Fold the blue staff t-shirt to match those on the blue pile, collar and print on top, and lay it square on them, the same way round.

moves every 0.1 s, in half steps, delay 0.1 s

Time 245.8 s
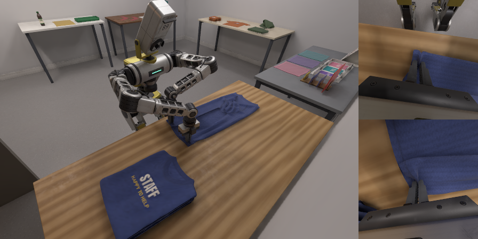C541 R519685415501600500583500556004e454606397 L493685453499600500583501556008e550604491

hold
R497506499
hold
L501506502
R498508501
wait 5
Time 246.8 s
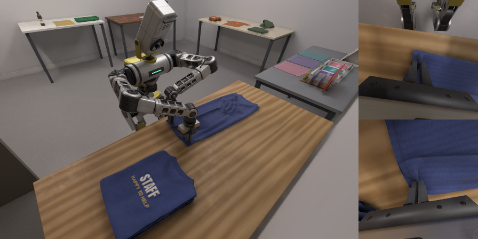C541 R519685415501600500583500556004e454606397 L493685453499600500583501556008e550604491

L503508501
hold
L501506502
hold
hold
hold
hold
hold
L501508502
hold
hold
L501506502
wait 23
R497498499 L500500500
R495490498 L498492501
R494482496 L497484499
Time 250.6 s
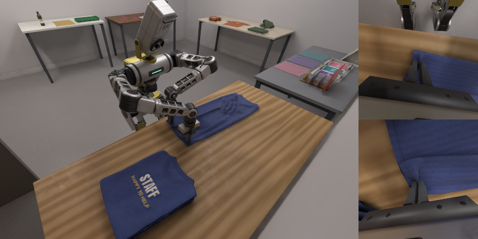C541 R519685415500600500583500556004e453606397 L493685453499600500583501556008e550604491

R494476496 L496476497
R496474495 L496474495
R496474495 L494474496
R494472496 L494472496499502498500
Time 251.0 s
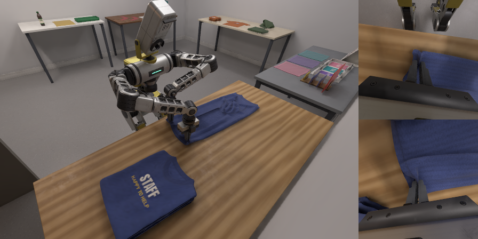C541 R518680414500600500583500556004e451603396 L492680452499600500583500556008e549602491

R494472496501502502500 L494472496
R494470496 L494472496
R494472496 L494472496
R494472496 L494472496
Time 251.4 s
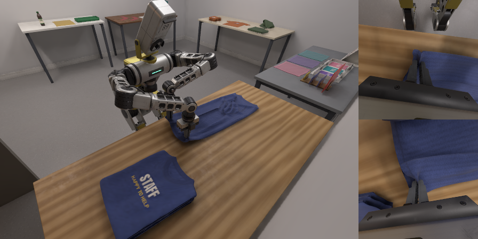C541 R517674413500600500583500555004e449601396 L491674452500600500583500555008e548599491

R496472495 L494474496
R496474495 L495476498
R494476496 L496476497
R494478496 L496478497
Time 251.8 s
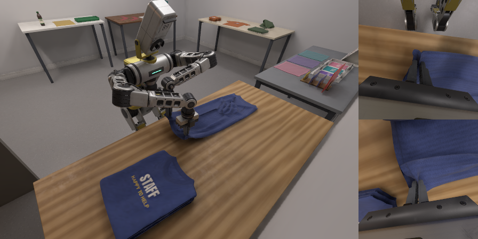C541 R516669412500600501583500555004e447598396 L490669451500600500583500555008e547596491

R496482497 L496482497
R499490498 L497490499
hold
hold
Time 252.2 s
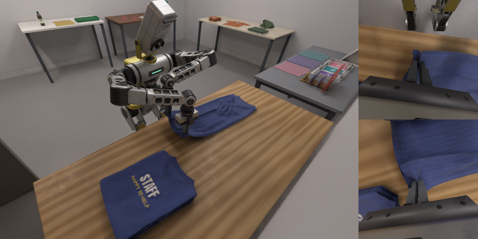C541 R515665412500600500583500555004e446597395 L489665451500600500583500555008e547595491

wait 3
R494490496 L493488494
R488478493 L487478491e486484493
R484470490 L483470488
R484468490 L482468491
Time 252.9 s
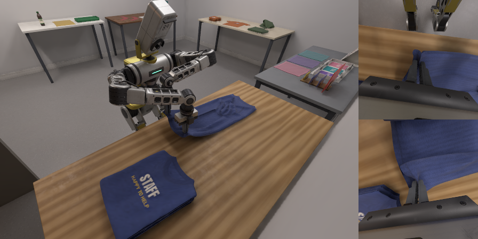C541 R514663411499600501583500555004e444596395 L488663450500600500583500555008e546593491

R483466488 L481466489
R483464488e478480501 L481466489
R483462488 L481464489
R483460488 L483460488
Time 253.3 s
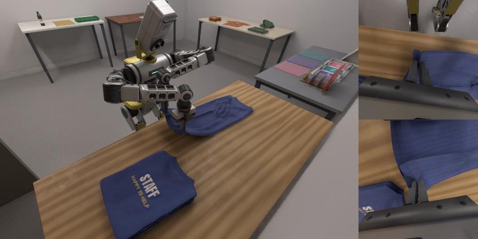C541 R510655408500600501583500555004e440592395 L484656447500600500583500555008e542590489

R483458488 L483458488
R485458487 L482458491
R487456491 L484456490
R488454493 L487454491
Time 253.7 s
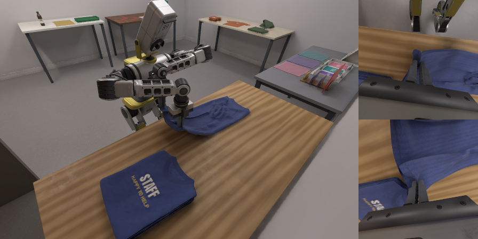C541 R507647406500600501583500555004e436589395 L480647445500600500583500555008e538587488

R488454493497500499500 L488454493
R489454492 L490454494e484476503
R491452495 L490452494e482476504
R493452494 L490452494e484478503
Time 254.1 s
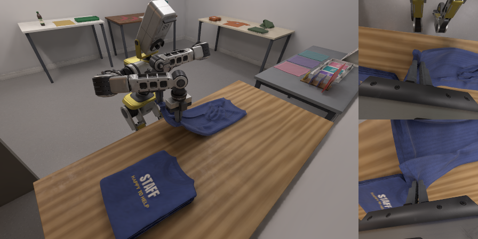C541 R504637404500600499583500555004e433586396 L478637443500600500583500555008e535582488

R493452494 L490452494
R493452494 L493452494
R491454495 L493452494
R494454496e496480511 L494454496
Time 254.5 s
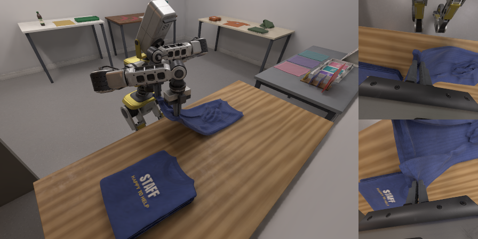C541 R503627403500600499583500555004e431583397 L476627442500600500583500555008e531578488

R494454496e499478512 L494454496
R494456496e501482511 L494456496
R496458497e502484510 L494456496
R496458497 L496458497
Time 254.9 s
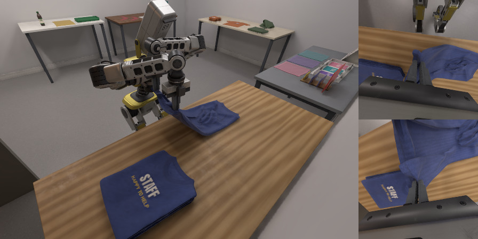C541 R501617402500600499583500555004e431579399 L475617441500600500583500555008e528575489

R497460499 L497460499
R497462499 L497462499
R499464498 L499464498e482476513
R500470500e505482515 L499468498e480470518
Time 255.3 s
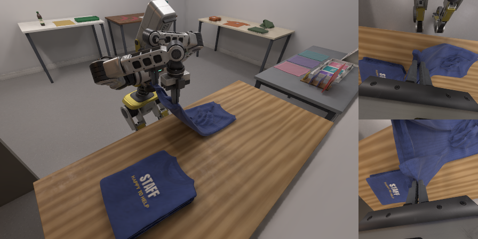C541 R501608402500600499583500555004e432576401 L474608441500600500583500555008e524572489

R501482502e501484513 L500482500e488480512
R500492500 L500494500
hold
hold
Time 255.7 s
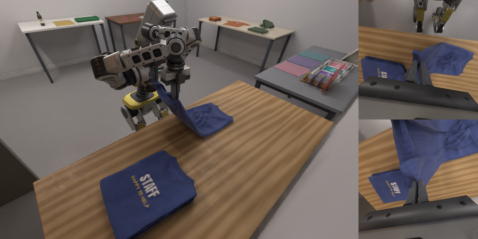C541 R500604402500600499583500555004e432573403 L474604441500600500583500555008e521568492

hold
hold
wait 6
R510504506 L510504506
R522510514 L520510515
